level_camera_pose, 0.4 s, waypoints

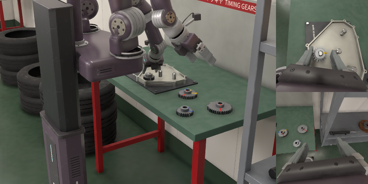R 225 461 1351, 64 73 24, 52 -18 -83, 94. L 55 723 1957, -16 77 62, 97 -1 26, 59. Base. Camera 797, 0 40 92, 100 1 0
R556615588564573524552482417094 L514681739484577562597499526059 B500500500

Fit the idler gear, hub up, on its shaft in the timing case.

R556615587564573524552482417094 L540678714492579560599500513058
